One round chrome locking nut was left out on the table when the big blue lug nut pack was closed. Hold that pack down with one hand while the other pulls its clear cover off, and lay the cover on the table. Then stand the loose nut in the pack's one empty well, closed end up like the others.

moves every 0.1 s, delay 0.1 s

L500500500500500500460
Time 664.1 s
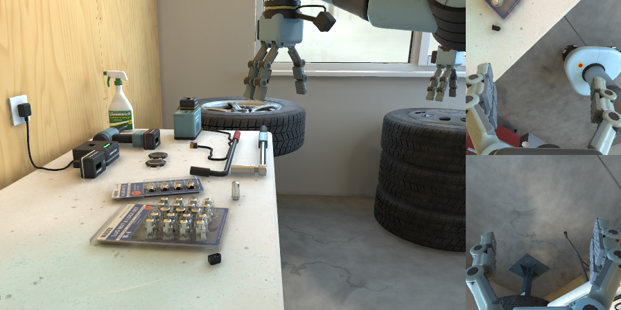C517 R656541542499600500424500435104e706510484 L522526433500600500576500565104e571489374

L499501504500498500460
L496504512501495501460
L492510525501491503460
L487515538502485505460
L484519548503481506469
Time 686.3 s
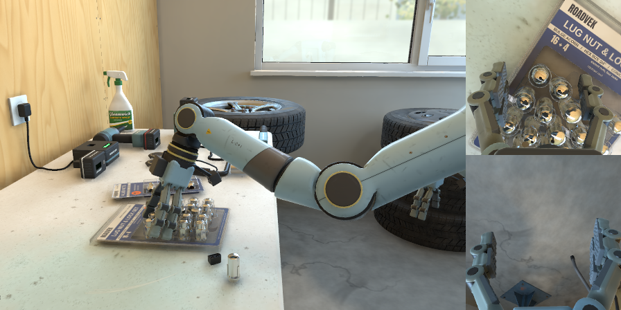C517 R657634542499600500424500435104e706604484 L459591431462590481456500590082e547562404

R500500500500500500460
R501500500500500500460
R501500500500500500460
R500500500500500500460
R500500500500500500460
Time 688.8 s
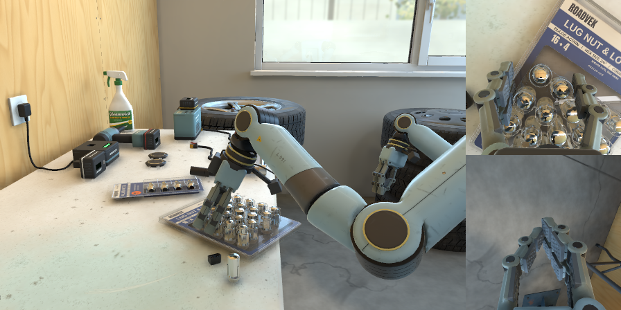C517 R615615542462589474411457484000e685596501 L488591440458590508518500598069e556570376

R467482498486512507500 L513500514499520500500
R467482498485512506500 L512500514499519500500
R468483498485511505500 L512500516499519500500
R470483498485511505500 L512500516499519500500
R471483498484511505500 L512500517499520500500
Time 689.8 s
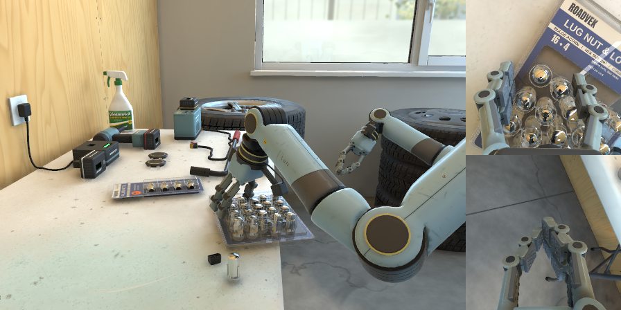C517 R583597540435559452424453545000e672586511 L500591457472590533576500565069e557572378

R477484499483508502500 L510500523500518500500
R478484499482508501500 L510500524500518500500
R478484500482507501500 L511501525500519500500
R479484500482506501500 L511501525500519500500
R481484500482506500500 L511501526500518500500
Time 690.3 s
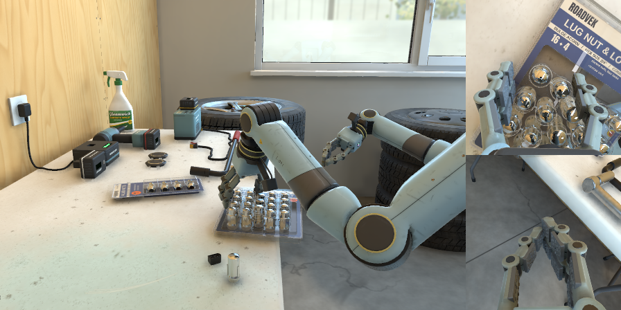C517 R570589539427541445432470567000e666580514 L506591469485591540594500535069e558576391

R481484500482506499500 L511501527500518500500
R482485501482506499500 L511501528500518500500
R481488499484505500500 L512501529500518500500
R480492495487503500500 L512501530500519500500
R477498490491502500500 L511501531500518500500
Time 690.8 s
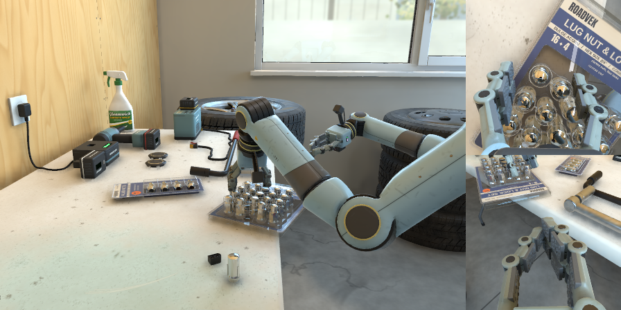C517 R560581539422524442439494579000e662575517 L511591483499591542600500502069e559578408

R476504485 L511502532500517500500
R475508482499501500500 L510502530500516500500
R476508482 L508502527500513500500
R480507485 L505502521500510500500
R486506489 L503502514500506500500
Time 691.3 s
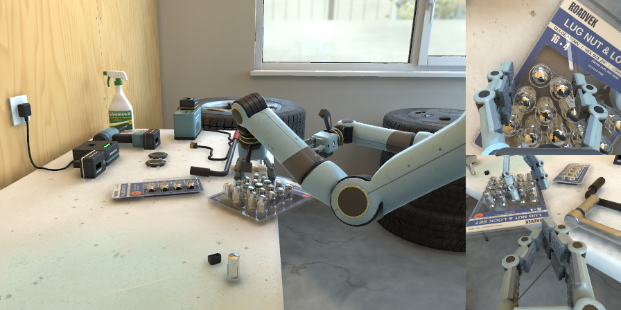C517 R548583531421519441440501580000e654569515 L516591498511591540596500473069e561574426

R492503494 L502502508500503500500
hold
R499500499
hold
hold
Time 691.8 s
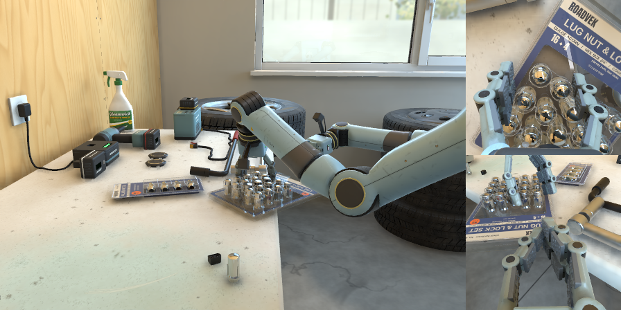C517 R543585528421519441440501580000e652567514 L517591502514591539594500467069e562572430

R496502498
R492505494
R488506491
R487507491
R489508493
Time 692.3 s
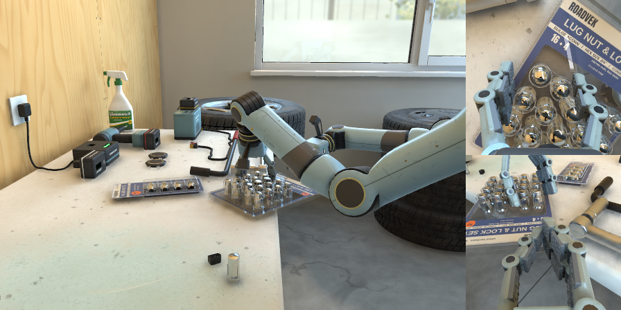C517 R540587525421519441440501580000e650564514 L517591502514591539594500467069e562572430

R493508496
R496508498
R499507500
L500500500
L500498500
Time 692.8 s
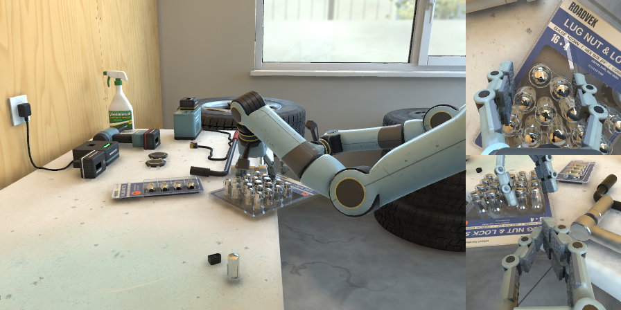C517 R537589524421518441440500580000e646555517 L517591502514591539594500467069e562572430

L500496500
L500493500
R501505500 L500490500
L500489500
L500489500
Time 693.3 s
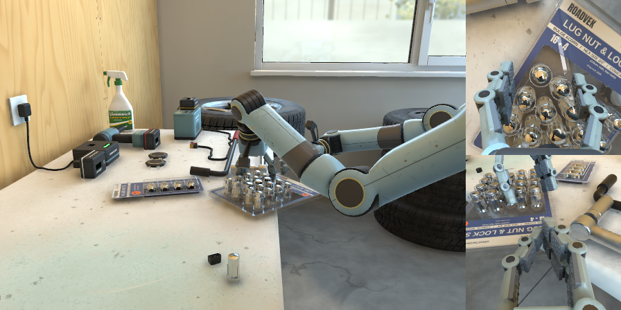C517 R537590524421518441440500580000e646555517 L517590502514591539594500467069e562572430

L499489500
L499496499500500500500
hold
hold
hold
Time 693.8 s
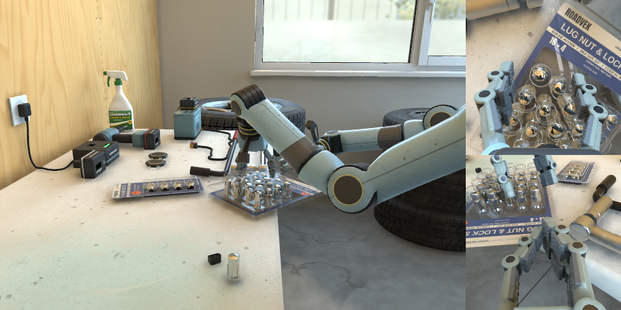C517 R537590524421518441440500580000e646555517 L517587502514591540594500466068e561571430

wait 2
L500498500
L500495500
L500490500
L500488500
R502502501 L500486500
R505499503 L500486500
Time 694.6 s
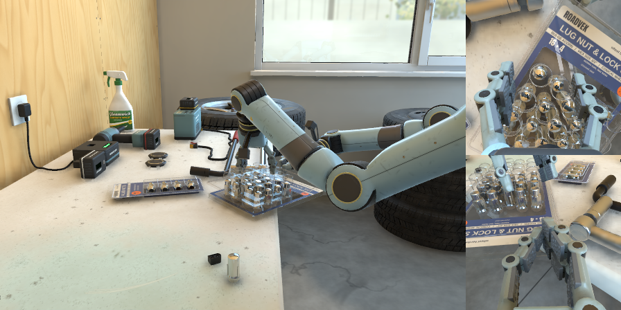C517 R537589524421518441440500580000e646555517 L517584502514591540594500467068e560569431

R514495509 L500488500
R522492516 L500493500
R524492517 L501496500
R520494514
R512497507
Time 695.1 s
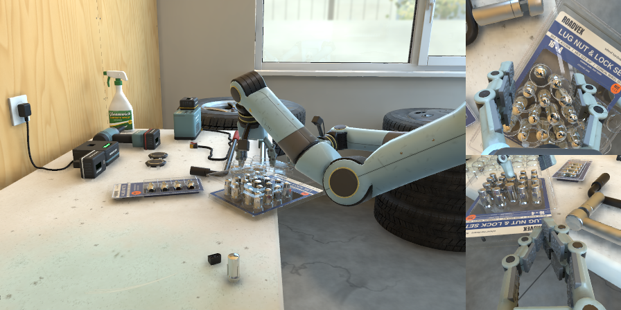C517 R544587529421519442441500580000e652566515 L517579502514591540594500466068e559567432

hold
L500500500
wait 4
R500499500
hold
hold
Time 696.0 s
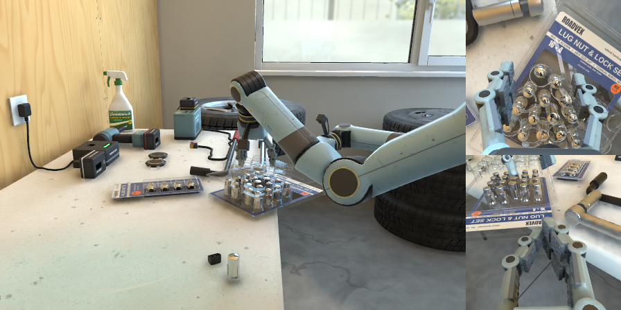C517 R547586531421519441440501580000e654568515 L517579502514591540594500466068e559567432

hold
R501497500 L500497500
R501491500e501492499 L500492499e501492500
R501484499501500501500e501482500 L501484499e502484499
R500477499e500472501 L501477499e502476499
R501474499e500471501 L501473500e502474500
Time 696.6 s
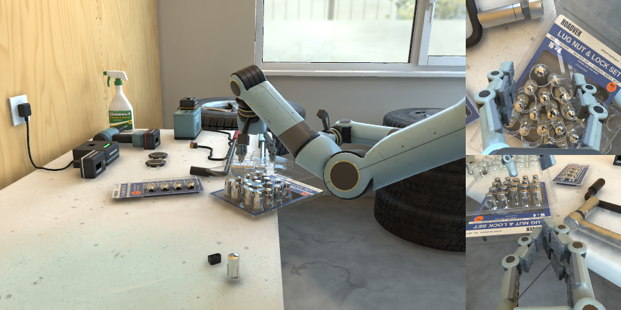C517 R547582531421519441440499580000e654565515 L517574502514591540594500466068e559564432

R500472500e500471501 L500472500e502473501
R501476500e500472501 L500475500e502475500
R501478500e500472501 L500478500e502477499
R501480500e500472501 L501480500e503478499
R500479499e500471501 L501479499e503477499
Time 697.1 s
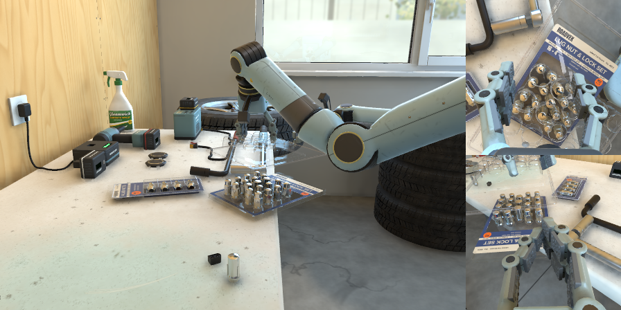C517 R547569531421519442440499580000e654550516 L517562502514591540594500466068e560550432

R500479499e500470502 L500479499e502477499
R500479500e499470502 L500479500e502477499
R501479500e500471502 L501480500e502478499
R501479500e500470502 L501479500e502477499
R501479500e499469502 L500478499e502476499
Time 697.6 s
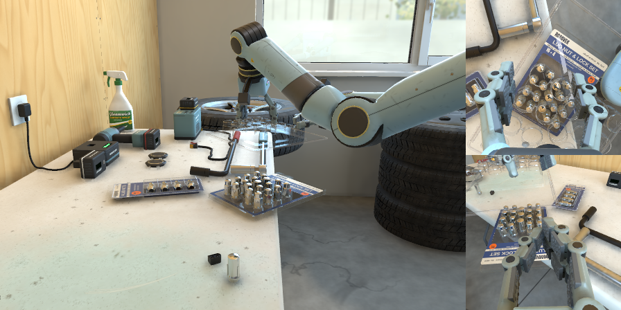C517 R547558531421519441440499580000e654535517 L517551502514591540594500466068e561538432

R501481500500500499500e498466503 L500481499e502478499
R500486500e496455508 L500486500e503480498
R500493499e495461508 Le503488499
Re497481505
L501500499
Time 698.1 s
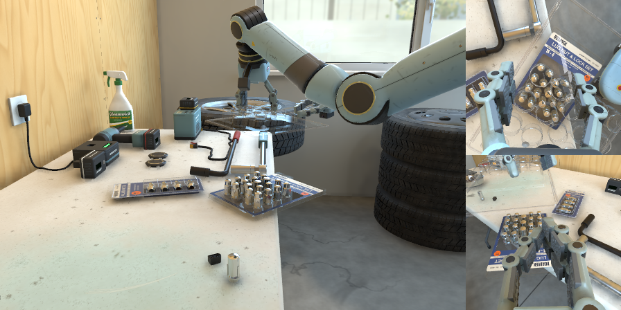C517 R547551531421519441440500580000e653515519 L517544502514591540594500466068e562527432

hold
R501498500500500500500
R501498500500500500540
R503499502500500500540 L498499496500497500500
R507499503500500500540 L494501489500493500500
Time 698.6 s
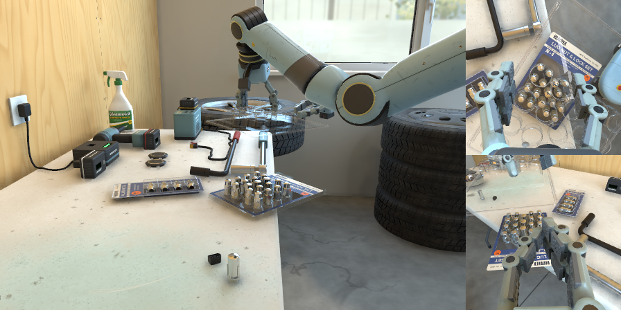C517 R547551531421519441440500580001e653516519 L517544502514591540594500467068e562527432

R515499506500500500540 L489504478500487500500
R523499508500500500540 L483508466500481500500
R529499512 L478509458500476500500
R533500513 L476510454500474500500
R535499514 L476510453500473500500
